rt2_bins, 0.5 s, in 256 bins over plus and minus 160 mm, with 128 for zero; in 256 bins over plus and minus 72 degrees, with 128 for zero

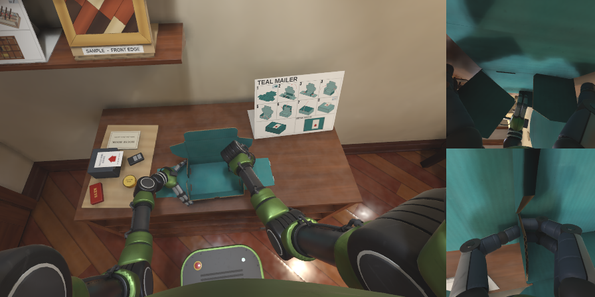R 514 -127 15, 14 15 -98, -6 99 14, 0, tips 0 -7 128, 12 8 129, -12 7 129. L 475 103 12, 3 -67 -74, 100 5 0, 126, tips 0 103 127, 12 -101 129, -12 -102 128. Base. Camera 97 -6 960, 49 -6 -87, -11 -99 0

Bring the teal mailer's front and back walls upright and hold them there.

0 128 128 128 128 128 128 254 128 128 128 128 128 128 128 128 128 130 123 129 128 128 123 0 128 128 128 128 128 128 128 128 128 128 128 128
